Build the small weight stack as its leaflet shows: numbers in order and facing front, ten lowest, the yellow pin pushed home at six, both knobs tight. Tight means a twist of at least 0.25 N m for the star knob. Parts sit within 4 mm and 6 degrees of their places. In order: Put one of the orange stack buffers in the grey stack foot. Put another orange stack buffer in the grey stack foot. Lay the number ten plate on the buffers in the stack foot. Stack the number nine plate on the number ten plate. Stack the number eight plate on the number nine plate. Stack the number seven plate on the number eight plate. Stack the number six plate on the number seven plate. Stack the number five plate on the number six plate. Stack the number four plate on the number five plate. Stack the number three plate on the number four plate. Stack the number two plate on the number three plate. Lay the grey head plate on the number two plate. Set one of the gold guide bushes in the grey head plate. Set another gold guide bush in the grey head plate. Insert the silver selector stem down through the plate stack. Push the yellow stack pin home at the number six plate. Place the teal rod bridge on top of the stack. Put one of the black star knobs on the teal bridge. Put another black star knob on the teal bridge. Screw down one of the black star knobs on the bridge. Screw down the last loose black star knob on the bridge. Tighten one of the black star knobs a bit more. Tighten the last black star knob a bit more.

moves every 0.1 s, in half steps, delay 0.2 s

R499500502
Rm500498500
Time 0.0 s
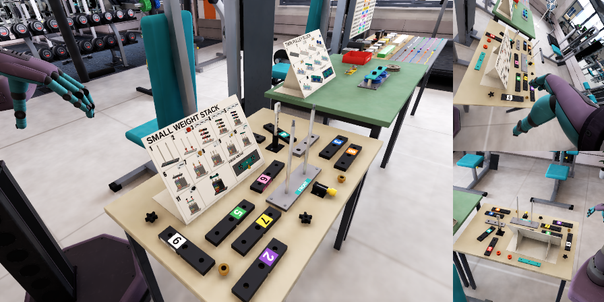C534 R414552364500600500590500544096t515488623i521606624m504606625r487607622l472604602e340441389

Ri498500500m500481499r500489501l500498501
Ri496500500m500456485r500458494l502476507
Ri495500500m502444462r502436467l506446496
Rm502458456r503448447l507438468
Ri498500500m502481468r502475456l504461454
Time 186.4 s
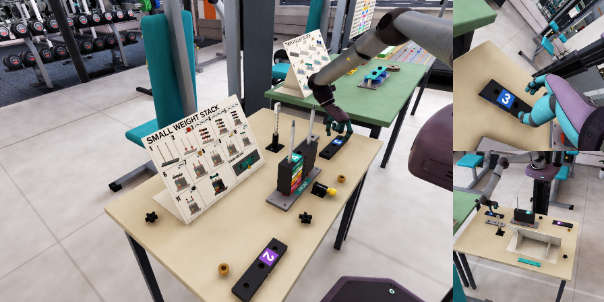C534 R607646485494599489574496432047t515518624i523580626m507581625r490540565l478539559e617538449

R501542498e503548497
R501534498e505542497
R501524496e507530498
R501514498
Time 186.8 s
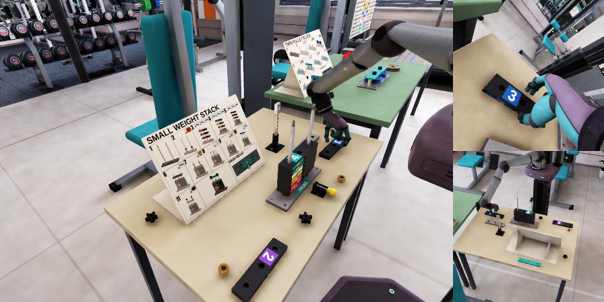C534 R607653485495599488574496433053t515514624i523581626m506581625r490540566l479539559e616545448

R501506498
hold
hold
Rt500506500i500495500m500495500
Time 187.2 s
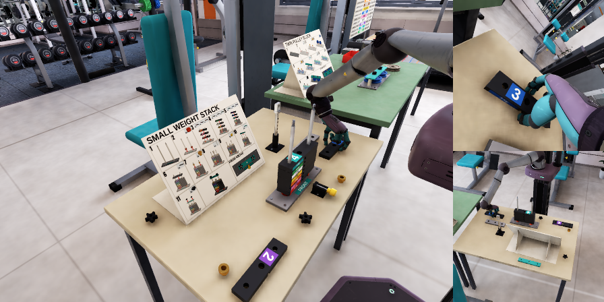C534 R607657485494599489574496433054t515512624i523582626m506581625r490540566l479539560e617549448

hold
Ri500495500
Rt500504500i500495500m500495500
Rt500504500i500495500
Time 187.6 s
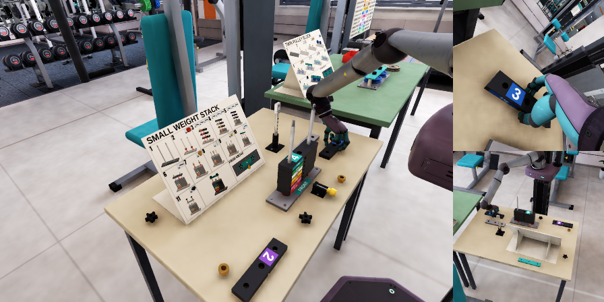C534 R607657485494599489574497433046t515516624i523578626m506577625r490540566l479539560e617548448

Ri500499500m500501500
Rt501514497i500493498m500494498r500500499l500500499
Rt503530492i499485497m499486496r500500497l500500497
Rt504541485i498478494m499479493
R501496498r500500497
R501492498t504541485i498477494m499479493r500500497l501501498
R501482498l501501498
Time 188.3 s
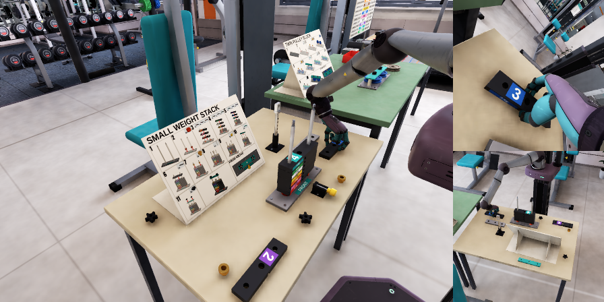C534 R607657485494599489574497433040t515520624i524575625m506575625r490540563l479539557e617548448

R501472498r500500497l501501498
R501460498t504541484r500501497l500500498
R502452501
R502450499r500501497l500500498
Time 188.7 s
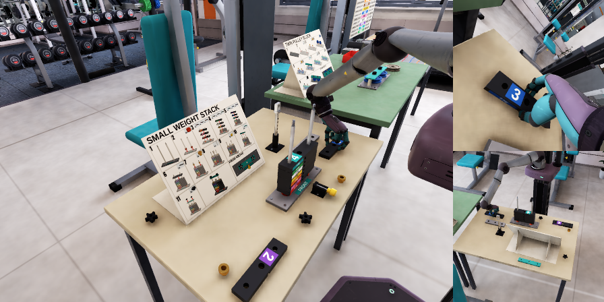C534 R607655485494599489574496433040t515519625i524574625m506574625r490540560l479540555e618546449

R501458498
R501472498
Rr500501499l500501499
hold
